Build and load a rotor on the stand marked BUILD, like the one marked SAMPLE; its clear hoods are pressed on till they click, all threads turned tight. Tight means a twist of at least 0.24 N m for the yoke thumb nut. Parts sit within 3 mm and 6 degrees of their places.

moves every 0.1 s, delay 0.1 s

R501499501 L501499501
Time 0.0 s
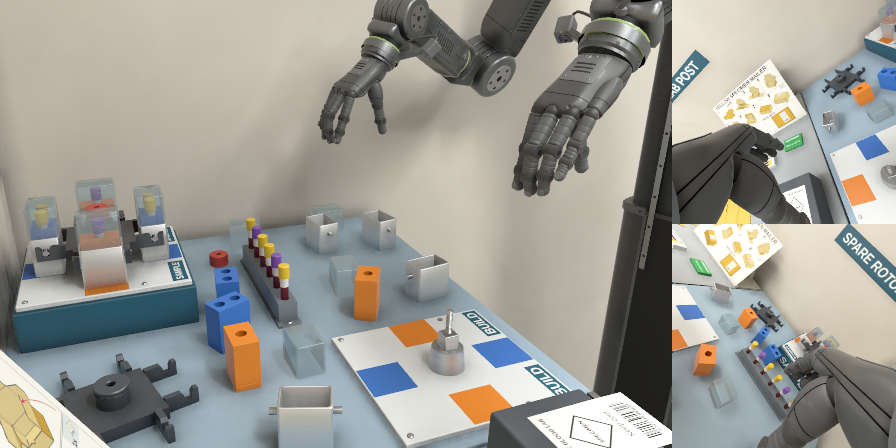C521 R510556500500600500421500438081t513490603i518589604m503590605r489590602l476588586e574538567 L555544402500600500579500562081t513510603i518411604m503410605r489410602l476412586e643488388

R510502502e502498508
R524507504e507493522
R541512507e512487537
R556517510e518483545
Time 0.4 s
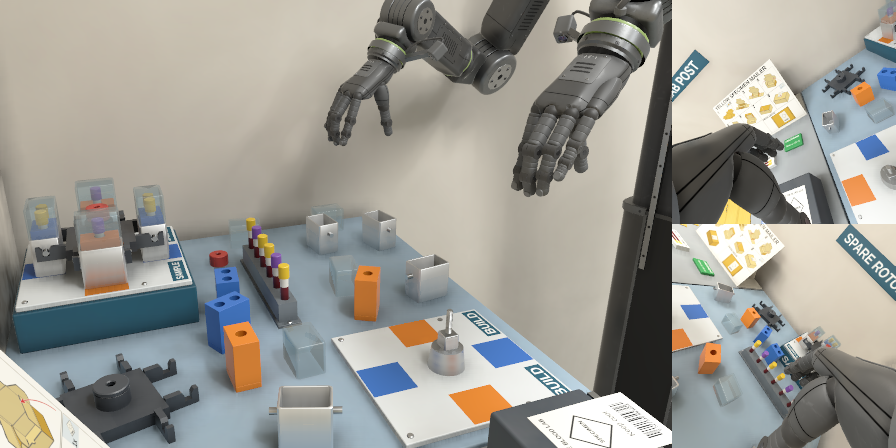C521 R515558500500600500421500439081t513490603i518589604m503590605r489590602l476588586e576537573 L554544402500600500579500562081t513510603i518411604m503410605r489410602l476412586e643488388

R565520511e530487541
R502498501499500500500
L500498505
hold
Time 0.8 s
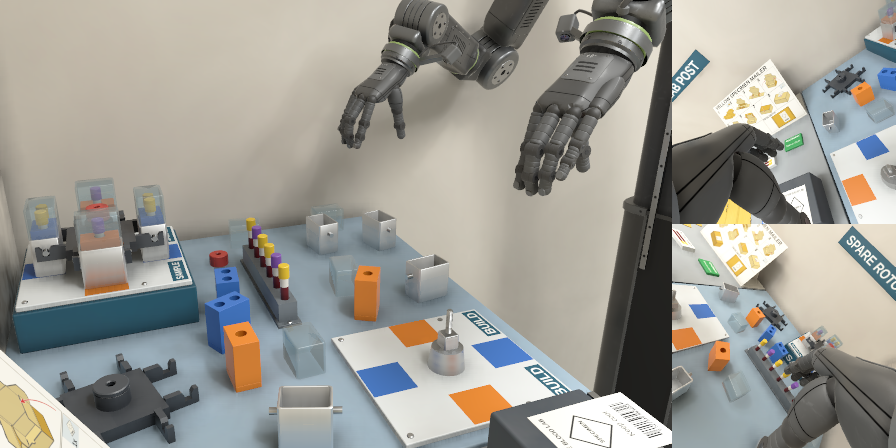C521 R518558500499600500421499439081t513490603i518589604m503590605r489590602l476588586e577536575 L555544402500600500579500562081t513510603i518411604m503410605r489410602l476412586e643488388

hold
R500500501
R501501501
R507507502500500499500
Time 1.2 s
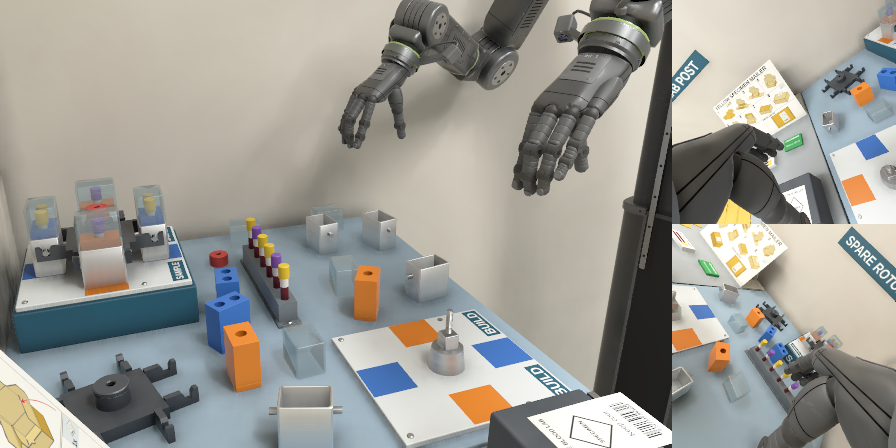C521 R518559500500600500421500439081t513490603i518589604m503590605r489590602l476588586e577536574 L555544402500600500579500562081t513510603i518411604m503410605r489410602l476412586e643488388

R520524504501500496500
R542546507501499492500
R567567512502500487500
R592580518503500483500
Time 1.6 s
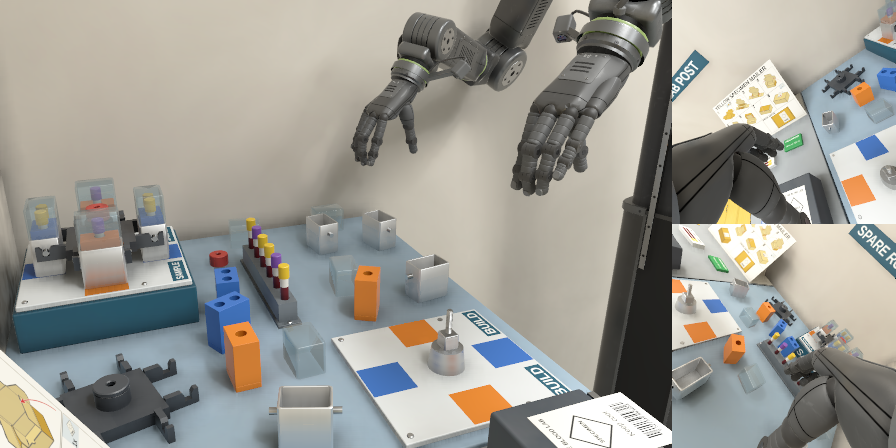C521 R529571502507600501422506438081t513490603i518589604m503590605r489590602l476588586e586537577 L554544403500600500579500562081t513510603i518411604m503410605r489410602l476412586e643488388

R614584524504501481500e583493519
R630577529504501480500e589483519
R635563532504502480500e588473517
R629545531503502482500e578467515
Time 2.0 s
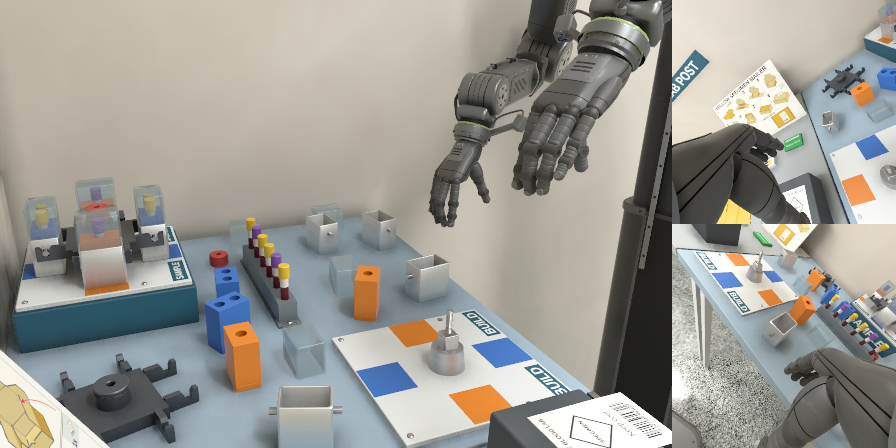C521 R569597511529596505424526440081t513490603i518589604m503590605r489590602l476588586e615533584 L555544403500600500579500562081t513510603i518411604m503410605r489410602l476412586e643488388

R610529527503502484500e564466511
R583516520502502488500
R550507512
R524502506
